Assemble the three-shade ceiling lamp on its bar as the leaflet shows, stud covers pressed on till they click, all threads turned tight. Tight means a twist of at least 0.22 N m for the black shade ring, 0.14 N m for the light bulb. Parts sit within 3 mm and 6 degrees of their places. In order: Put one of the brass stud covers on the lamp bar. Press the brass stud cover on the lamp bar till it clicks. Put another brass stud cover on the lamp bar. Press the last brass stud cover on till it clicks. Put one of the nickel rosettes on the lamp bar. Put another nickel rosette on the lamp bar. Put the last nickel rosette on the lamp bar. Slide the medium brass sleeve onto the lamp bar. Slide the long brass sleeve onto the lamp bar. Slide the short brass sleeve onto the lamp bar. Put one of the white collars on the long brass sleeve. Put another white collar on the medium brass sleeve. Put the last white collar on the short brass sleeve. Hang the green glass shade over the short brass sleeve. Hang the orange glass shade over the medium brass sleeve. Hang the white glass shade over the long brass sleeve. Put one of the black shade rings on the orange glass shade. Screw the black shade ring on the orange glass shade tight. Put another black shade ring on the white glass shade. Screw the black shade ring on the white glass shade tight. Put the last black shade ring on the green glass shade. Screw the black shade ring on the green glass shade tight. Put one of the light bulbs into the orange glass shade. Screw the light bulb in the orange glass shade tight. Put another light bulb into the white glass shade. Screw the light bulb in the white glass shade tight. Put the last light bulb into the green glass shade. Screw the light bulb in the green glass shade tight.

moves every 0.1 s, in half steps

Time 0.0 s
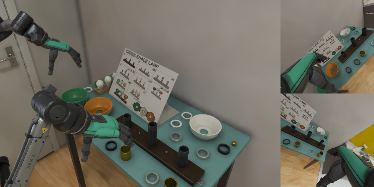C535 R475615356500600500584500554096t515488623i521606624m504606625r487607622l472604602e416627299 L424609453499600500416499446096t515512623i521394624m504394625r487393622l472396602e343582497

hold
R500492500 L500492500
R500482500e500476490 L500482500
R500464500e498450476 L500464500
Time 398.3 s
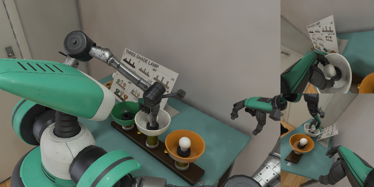C535 R590636400491599512445485582070t515505624i523590625m506589625r490540566l479539560e556625324 L511658435500600500514500401048t515486625i523422626m506423626r490460566l478460559e444584450

Lt500496500i500505500m500506500
Lt500496500i500505500m500506500
Lt500495500i500505500m500506500
Lt500495500i501500500m500501500
Lt500496499i500502499m500503498
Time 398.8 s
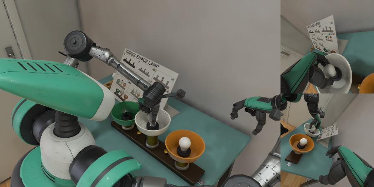C535 R590636400491599512445485582070t515505624i523590625m506589625r490540566l479539560e556625324 L511658435500600500514500401040t515481625i524426626m506428626r490460566l478460559e444584450

Lt501488497i499507498m500507497r500500498l500500499
Lt502480495i499512498m500512496r500500497l501500497
L500498500500506500500t502478495i499513498m500513496
L500498500500544500500t502478495r500500497
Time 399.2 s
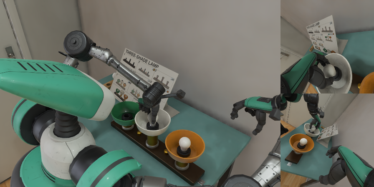C535 R590636400491599512445485582070t515505624i523590625m506589625r490540566l479539560e556625324 L511658435500600500513500401036t515480624i524428625m506430625r490460563l479460557e444584450

L502498500500584500500r500500497l500500498
L502498500500608500500l500500498e425506561
L502498498500614500500r500500497l500499498
L502498498500614500500e412532571
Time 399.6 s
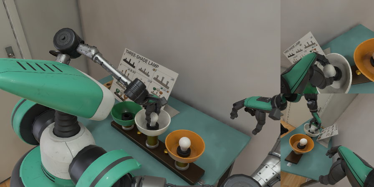C535 R590635400492599512444485582070t515505624i523590625m506589625r490540566l479539560e556625324 L511658436500600500448500414036t515479624i524428625m506429625r490460560l479460554e431585461

L502498498500614500500r500499497l500499498
L501498496500614500500e421558564
L499498496500612500500
L499498496500608500500t504478494r499499499l500499498
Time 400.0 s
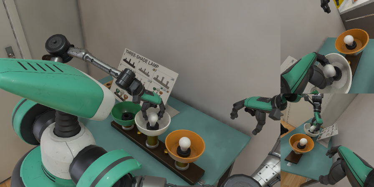C535 R590636400491599512445485582070t515505624i523590625m506589625r490540566l479539560e556625324 L511658436499600501403500477036t514479624i524428625m506429625r490459557l479459553e415597475

L499498496498602500500
L499498494498602502500e504592538
L499498494500604502500i498512497r500499499e526600534
L497498496500610502500
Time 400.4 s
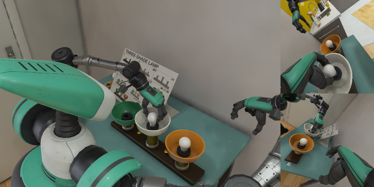C535 R590636400491599512445486582070t515505624i523590625m506589625r490540566l479539560e556625324 L512658436500600501412499547036t515480624i524428625m506430625r490458557l478458551e415614482

L497498496498612502500
L497498494498614502500e578540491
L495498497500616502500
L495498497500616500500
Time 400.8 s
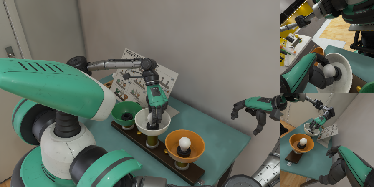C535 R590636400491599512445485582070t515505624i523590625m506589625r490540566l479539560e556625324 L512659435501600500481500598036t515479624i523428625m506430625r490458556l478458551e429624481

L496498499500614502500e599504459
L496496499502614502500e595486450
L496496499502614502500
L498496500502612502500e577470439
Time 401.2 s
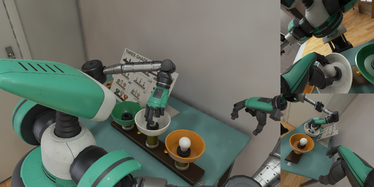C535 R590636399491599512445485582070t515505624i523590625m506589625r490540566l479539560e556625324 L512659435501600499557501582036t515480624i523428625m506430625r490458556l478458551e448625472

L498496500502610502500e558428434
L498496500502586500500e537410441
L498496502502546500500
hold
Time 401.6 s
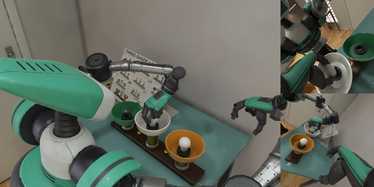C535 R590635399492599512444485582070t515505624i523590625m506589625r490540566l479539560e556625324 L512659435500600500589500546036t516480624i523427625m506430625r490458556l478458551e456612461

hold
Lt501478495r500499500
Lt500489498i500506499m500506498
L499494504t501500500i500501500m500501500r500501500
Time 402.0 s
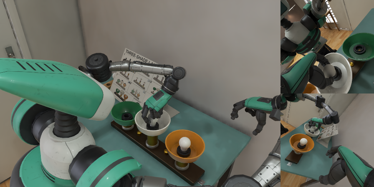C535 R590636399491599512445485582070t515505624i523590625m506589625r490540566l479539560e556625324 L512659435500600500589500546037t516480624i523427625m506430625r490457556l478458551e456612461

Lt501501500i500499500m500499500r500501500
L498494502500496500500t501501500i500498500m500499500
Re500500498 L498496502500472500500t501501500i500498500m500499500e487494510
L500498502500432498500t500502500i500498500m500498499
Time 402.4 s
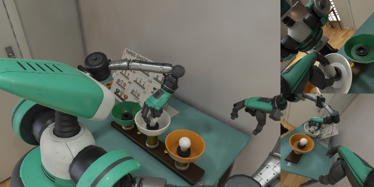C535 R590636399491599512445485582070t515505624i523590625m506589625r490540566l479539560e556625324 L512658435500600500583500556042t516482624i524424626m506426626r490458556l478458551e455611462

L498500502500400498500t500508500i500493500m500490499r500500503l500501503e441494548
L498500500500388498500t499509500i500492500m501487499r500501504
L498500500500386500500t499506500m501490500r500501507l501502506e415516563
L498500498498386498500m500497500
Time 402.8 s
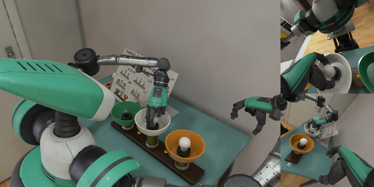C535 R590636400491599512444485582070t515505624i523590625m506589625r490540566l479539560e556624324 L512658435500600501521499598060t515490624i524416626m507414625r490459562l479460556e442611472

L500500500498384498500m500501500r500500504l500500503
L500498500498384498500m500502500r500500502l500500502
L498498498500386498500r500500502l500500502e404470518
L498498498499386496500l501501502e409448501
